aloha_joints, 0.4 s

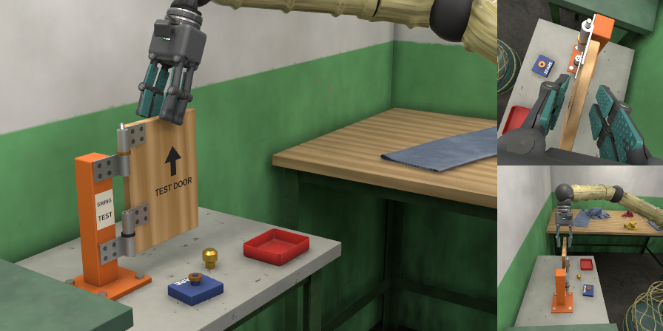R joints 110 27 83 79 124 78 -44, 841 16 275, -4 42 -91, 100 8 -1, 41. Torso joints 485. Camera -119 894 555, 63 -72 -28, -76 -65 -1
[1.912, 0.479, 1.450, 1.375, 2.162, 1.357, -0.772, 0.36, 0.485]

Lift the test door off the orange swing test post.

[1.885, 0.472, 1.436, 1.401, 2.140, 1.311, -0.759, 0.32, 0.485]
